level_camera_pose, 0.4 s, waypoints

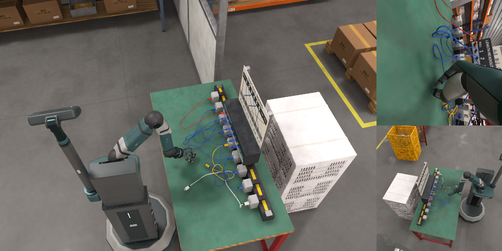R -6 1859 1113, 47 83 -28, 55 -2 84, 0, tips 16 38 122, 16 57 124, 7 44 70. Base. Camera 1874, -2 80 60, 100 2 0
R499965528547583472555498584000t500500500i500500500m500500500 B500500500

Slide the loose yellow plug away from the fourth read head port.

R515965523552578467556498583010t500491502i499507502m499500504
